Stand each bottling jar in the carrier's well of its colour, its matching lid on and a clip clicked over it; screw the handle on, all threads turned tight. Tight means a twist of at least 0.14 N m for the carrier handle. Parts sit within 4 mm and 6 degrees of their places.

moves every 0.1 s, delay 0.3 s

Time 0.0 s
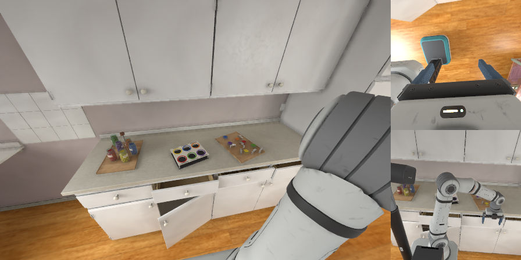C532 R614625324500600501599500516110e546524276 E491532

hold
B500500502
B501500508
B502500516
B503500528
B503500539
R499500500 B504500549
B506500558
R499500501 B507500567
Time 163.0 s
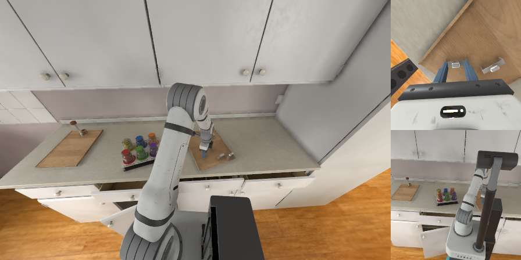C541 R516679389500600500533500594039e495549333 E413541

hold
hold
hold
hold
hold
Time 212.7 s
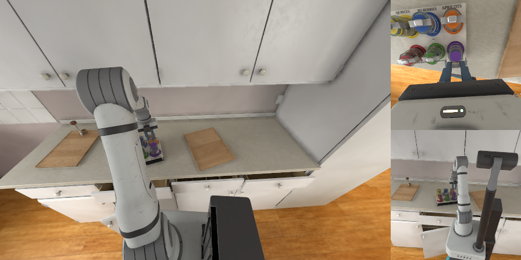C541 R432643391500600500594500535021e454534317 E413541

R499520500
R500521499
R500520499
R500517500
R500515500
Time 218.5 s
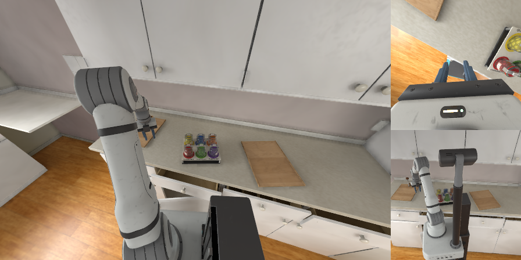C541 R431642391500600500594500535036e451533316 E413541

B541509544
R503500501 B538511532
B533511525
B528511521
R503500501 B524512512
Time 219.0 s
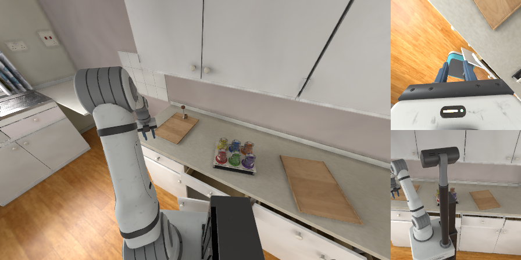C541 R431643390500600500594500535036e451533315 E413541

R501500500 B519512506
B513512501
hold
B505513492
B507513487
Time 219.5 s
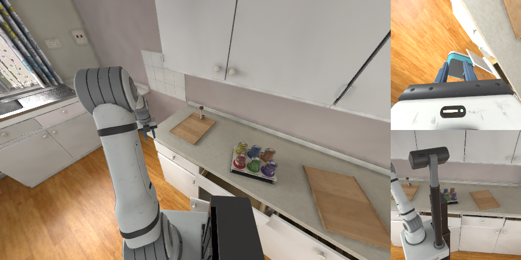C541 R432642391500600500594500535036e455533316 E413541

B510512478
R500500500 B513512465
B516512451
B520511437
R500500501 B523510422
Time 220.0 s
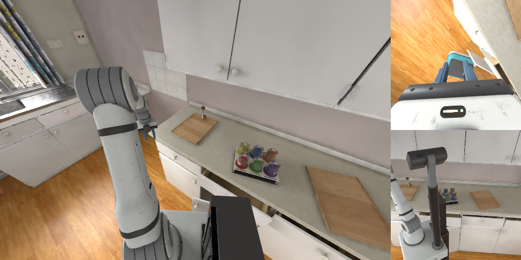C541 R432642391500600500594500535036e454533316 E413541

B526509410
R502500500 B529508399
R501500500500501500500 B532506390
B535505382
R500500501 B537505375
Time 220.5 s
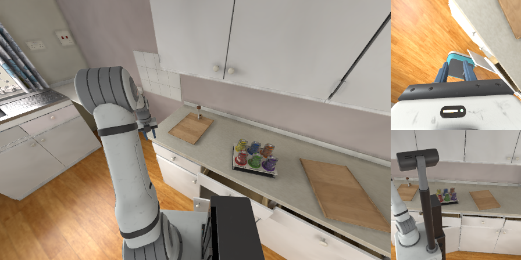C541 R432642391500600500594500535036e454533317 E413541

B539503369
B541501363
R500501501 B542500360
B543499357
B544496357
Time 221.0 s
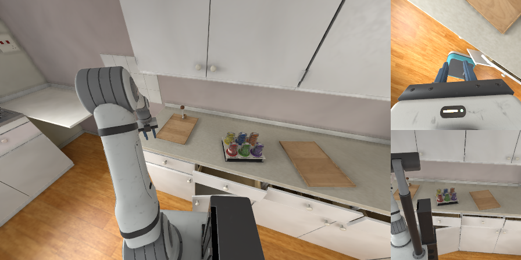C541 R433642391500600500594500534036e454533317 E413541

B543496358
B540497362
B541491368
B544487380
B540493395
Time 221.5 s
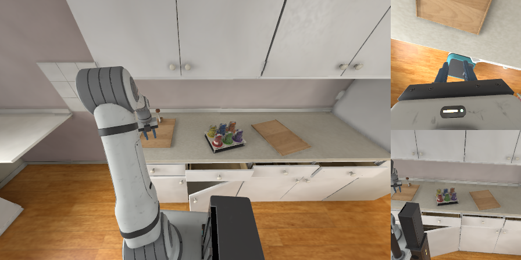C541 R433643391500600500594500534036e456533316 E413541

R501498495 B536495398
B539489405
B538489417
R495504504 B532496430
B531494428
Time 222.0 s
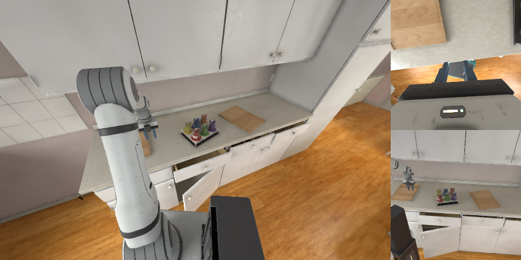C540 R432640392499600501594500534036e452533321 E413541

B531489441
B525493452
R501499497 B522495455
B521492461
R496503504 B519491467
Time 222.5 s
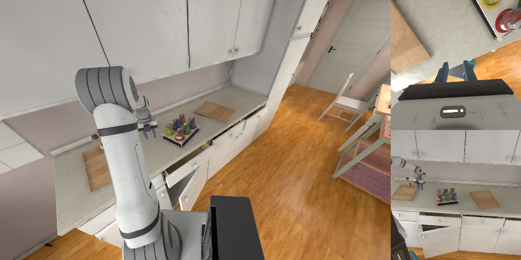C541 R433644390501600499594500534036e457534314 E413541

B515493471
B513492475
R501499499500499500500 B510491484
R496503502 B506491490
hold
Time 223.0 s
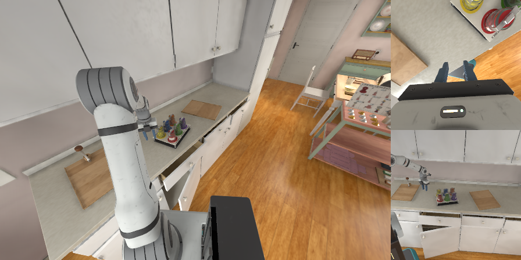C541 R432642391500600500594500534036e454533317 E413541

hold
R501500501
hold
hold
hold
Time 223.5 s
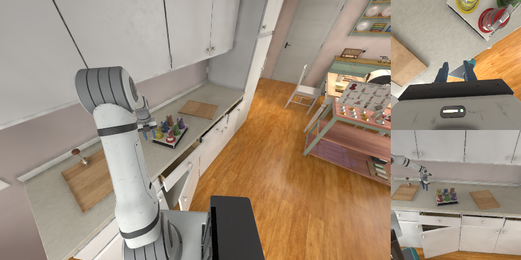C541 R432642391500600500594500535036e454533316 E413541

hold
hold
hold
hold
B500500500 E505501
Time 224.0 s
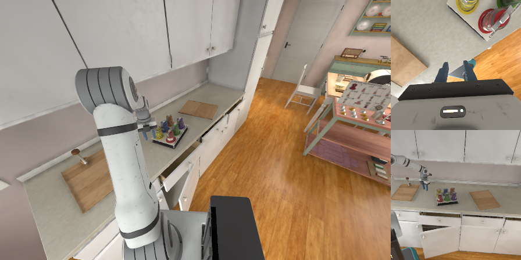C541 R432642391500600500594500535036e454533316 E413541

E527505
E558509
E588514
E602516
E596515
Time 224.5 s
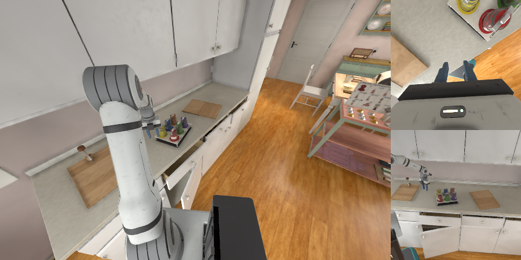C542 R448642397500600500597500525036e463533320 E419542

E570511
hold
hold
hold
hold
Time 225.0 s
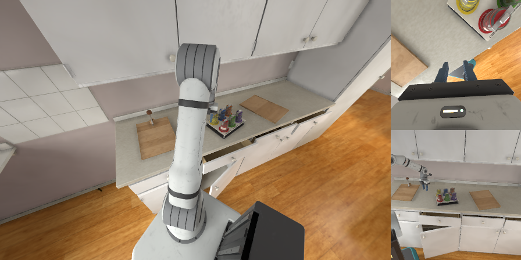C546 R527640403500600500598500481036e507531328 E444546

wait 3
R500502500
R500509500e500509500
R500517500e500518500
R500523500e500522500
R500526500e501522502
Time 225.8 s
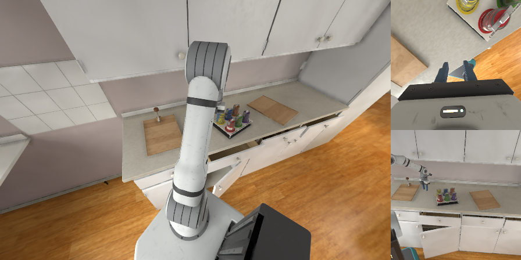C546 R529641403500600500598500480036e508532328 E445546

R500523500e500521501
R500520500e500520500
R500518500e500520499
R500518500e500520499
R500513500e499518497
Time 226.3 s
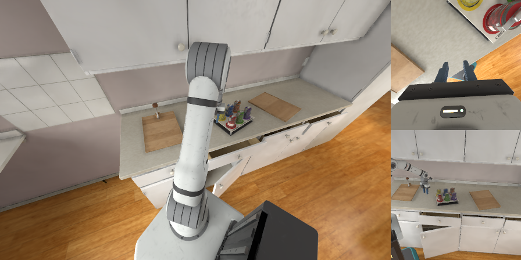C546 R529642403500600500598500480036e509532329 E445546

R500505500
hold
hold
hold
hold
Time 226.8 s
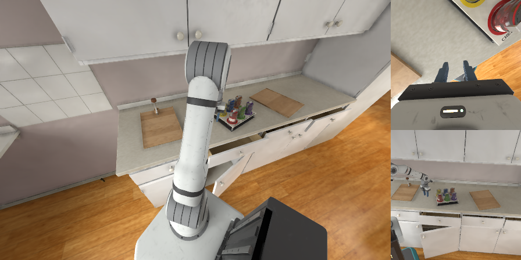C546 R529640403500600500598500480036e508531328 E445546

R492500502500497500500
R482500506500494500500
R468499511500490500500
R457499515500487500500
R451499517500484500500
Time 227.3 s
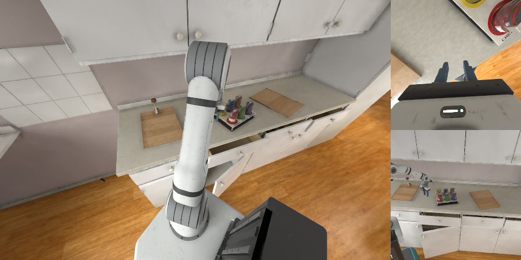C546 R525640404500600500599500484036e507531328 E445546

R449499518500483500540
R448498518500483500540
R448498518500484501540
R449500519500484501540
R450501520500483500537
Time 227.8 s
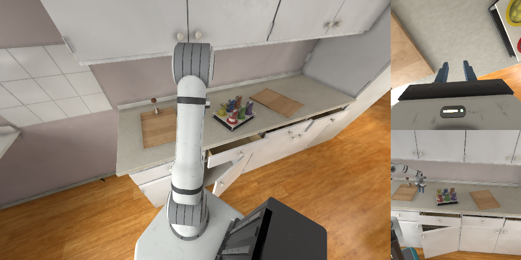C546 R499639413501600499599499513044e496534333 E445546

R450501520501483500500
R449502520501484501500
R450502520500484501500
R450503521500483501500
R450501522500483500500
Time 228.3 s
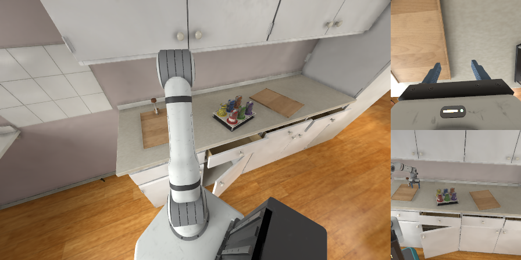C546 R471640424501600500590499543089e485540342 E445546

R451499523500483500500
R452496524500483501500
R453493524500483501500
R457488523501484501500
R464486521501486500500
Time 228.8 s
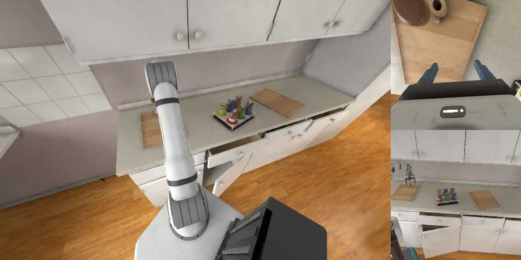C546 R446640435501600499574500567090e471553352 E445546

R476487516500490500500
R486491510500494501500
R494495505
hold
R500499500500500500500
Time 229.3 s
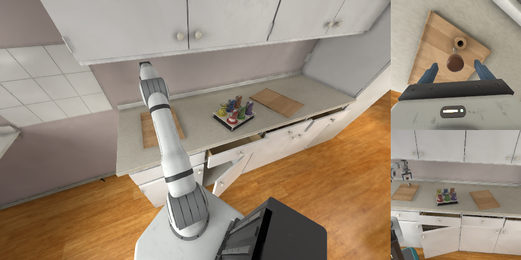C546 R428634445501600499555500584090e462568360 E445546

hold
hold
R500504500
R500510500
R500516500
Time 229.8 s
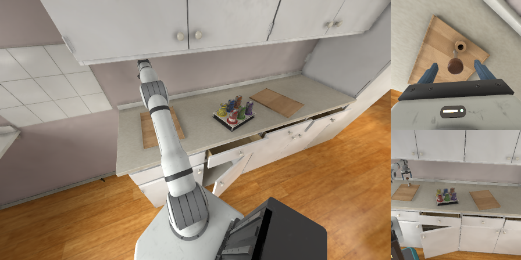C546 R426633446500600500554500584090e462569360 E445546

R500518499
R500515499
R500510499
R500505500
hold
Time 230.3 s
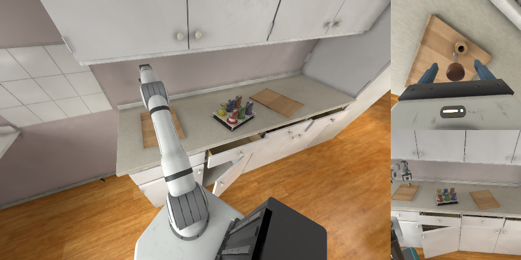C546 R426641446500600500554500584090e462570361 E445546

hold
R500499500500500500460
R500499500500500500460
R500500500500500500460
R500500499500500500460
R500500499500500500460
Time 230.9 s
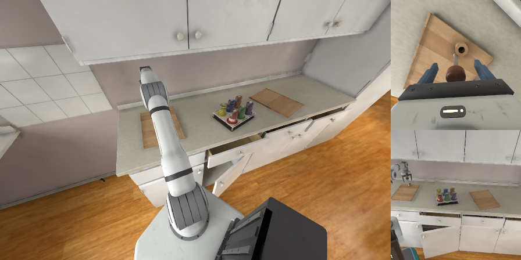C546 R426642446500600500554500584089e462570361 E445546

R500500500500500500460
R500500500500500500467
hold
R501499500
hold
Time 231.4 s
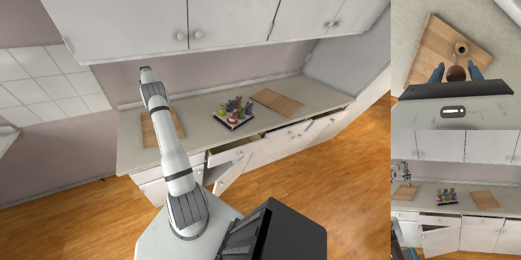C546 R426642446500600500554500584043e462570361 E445546

hold
hold
R500495500
R500489500
R500482500
R500479500
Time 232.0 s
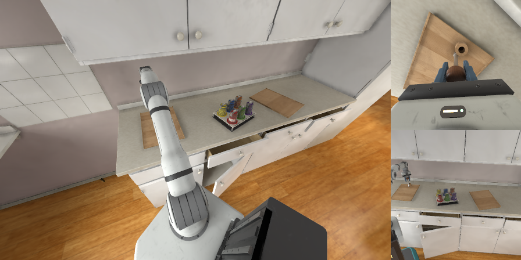C546 R426641446500600500554500584037e462570361 E445546

R500482500
R500487500
R503490500500498500500
R507492502500495500500
R518500505500492500500
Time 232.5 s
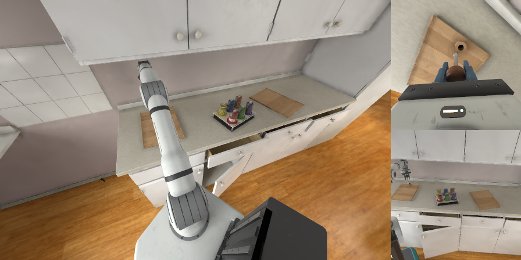C546 R426633446500600500554500584037e462569360 E445546

R528510506500490500500
R537513501500489500500
R541511492500488500500
R543505481500487500500
R544500473500487500500
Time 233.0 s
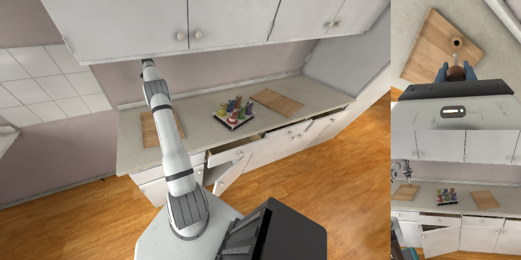C546 R435634447500600500542500591037e468566360 E445546

R543496468500487500500
R541494467500487500500
R540493466499487500500
R541492467499488499500
R544491471500488499500
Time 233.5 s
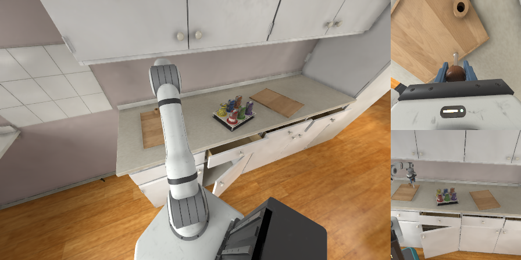C546 R461635434499600501517499599037e480546347 E445546

R546492476500487500500
R548492482499486500500
R550492487499486500500
R551493491500487500500
R552494494500487500500
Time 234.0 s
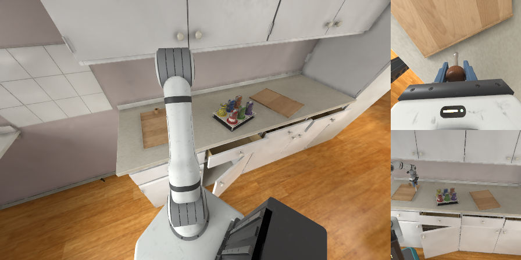C546 R483631420500600501495499600037e491534335 E445546

R552493499500487499500
R552493502500487499500
R552494504500487500500
R552495506500487500500
R552495508500487500500
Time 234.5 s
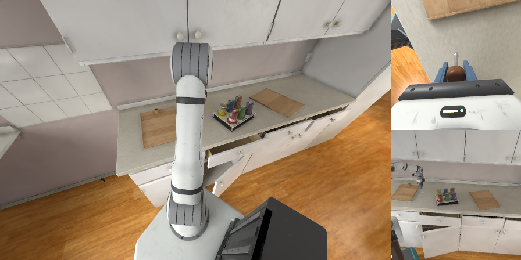C546 R511628417500600500470500595037e502533332 E445546

R551495509500488500500
R547496509500489500500
R540496510500490499500
R529497508500493499500
R518498504500496500500
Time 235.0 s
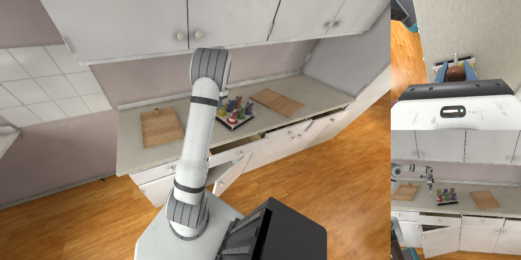C546 R542625421499600500446499584037e514539337 E445546

R508499502500498500500
hold
hold
hold
R505500503
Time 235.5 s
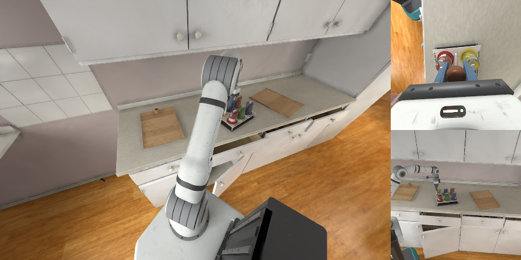C546 R551624424500600500440500580037e519542340 E445546

R510501508
R519502514
R525502519
R529501521
R529500522
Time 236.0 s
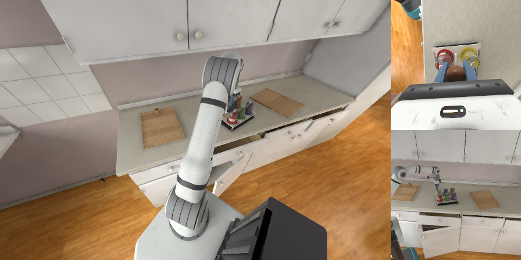C546 R555625427500600500440500580037e522546343 E445546

R528500521
R525500519
R518500514
R511499508
R505499503
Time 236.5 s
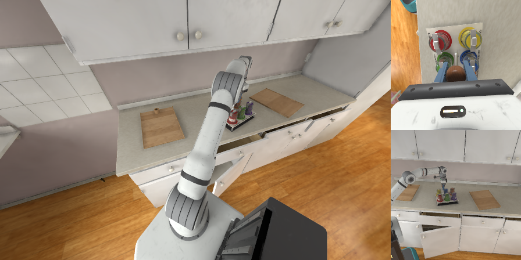C546 R570625439500600500440500580037e531563354 E445546

hold
hold
hold
R499503500
R500508500
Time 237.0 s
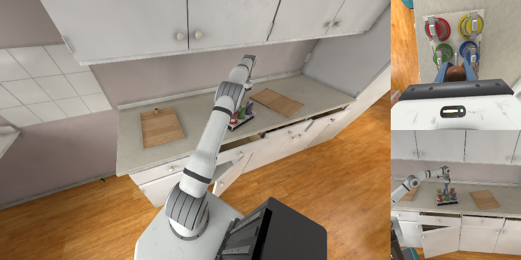C546 R573625441500600500440500580037e533569357 E445546

R500509500
R500509500
R500507500
R500505500
R500503500
hold
